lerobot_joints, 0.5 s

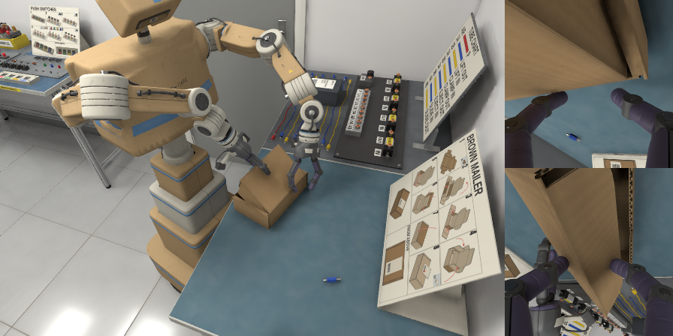R joints 119 10 -121 105 -37 -4 21, 450 -16 975, 36 38 -85, -92 29 -26, 43, tips 0 -29 146, 0 30 147. L joints 97 0 -121 45 -40 32 39, 569 39 910, 17 -44 -88, 45 83 -33, 45, tips 0 32 146, 0 -30 147. Torso joints 491. Base. Camera 896 -559 1643, -48 54 -69, 79 60 -8
{"right_j1.pos": 119.1, "right_j2.pos": 9.6, "right_j3.pos": -120.9, "right_j4.pos": 105.2, "right_j5.pos": -37.0, "right_j6.pos": -4.2, "right_j7.pos": 20.6, "right_grip.pos": 34, "right_thumb_x.pos": 0.0, "right_thumb_y.pos": -29.4, "right_thumb_z.pos": 146.0, "right_index_x.pos": 0.0, "right_index_y.pos": 29.9, "right_index_z.pos": 146.7, "left_j1.pos": 97.3, "left_j2.pos": -0.2, "left_j3.pos": -121.1, "left_j4.pos": 45.2, "left_j5.pos": -39.7, "left_j6.pos": 32.2, "left_j7.pos": 38.9, "left_grip.pos": 36, "left_thumb_x.pos": 0.0, "left_thumb_y.pos": 31.6, "left_thumb_z.pos": 145.6, "left_index_x.pos": 0.0, "left_index_y.pos": -30.5, "left_index_z.pos": 146.7, "t1.pos": 490.9, "forward.pos": 0.0, "left.pos": 0.0, "turn_left.pos": 0.0}

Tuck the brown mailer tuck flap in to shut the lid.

{"right_j1.pos": 118.2, "right_j2.pos": 9.4, "right_j3.pos": -121.3, "right_j4.pos": 104.8, "right_j5.pos": -36.8, "right_j6.pos": -4.9, "right_j7.pos": 20.3, "right_grip.pos": 21, "right_thumb_x.pos": 0.0, "right_thumb_y.pos": -29.3, "right_thumb_z.pos": 146.0, "right_index_x.pos": 0.0, "right_index_y.pos": 25.0, "right_index_z.pos": 146.7, "left_j1.pos": 97.4, "left_j2.pos": 0.2, "left_j3.pos": -120.9, "left_j4.pos": 45.8, "left_j5.pos": -39.8, "left_j6.pos": 31.8, "left_j7.pos": 39.0, "left_grip.pos": 36, "left_thumb_x.pos": 0.0, "left_thumb_y.pos": 31.4, "left_thumb_z.pos": 145.5, "left_index_x.pos": 0.0, "left_index_y.pos": -31.5, "left_index_z.pos": 146.4, "t1.pos": 490.9, "forward.pos": 0.0, "left.pos": 0.1, "turn_left.pos": 0.0}
